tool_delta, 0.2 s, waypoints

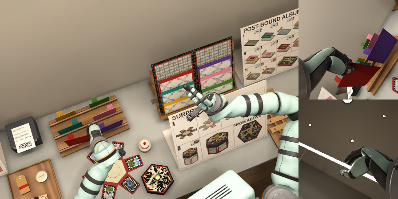R 104 970 479, -70 -64 31, 28 -65 -71, 25, tips 12 20 104, 20 58 105, 5 58 105. L -230 1466 534, -41 90 18, 22 29 -93, 0, tips 13 -33 104, 20 -43 105, 5 -44 105. Base. Camera 1676, 0 91 42, 100 0 0

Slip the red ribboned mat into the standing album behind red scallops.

R496493517519516523501t500500500i500500500m500500500 L533521456510509529501t501491497i499505498m499504498 B501500500
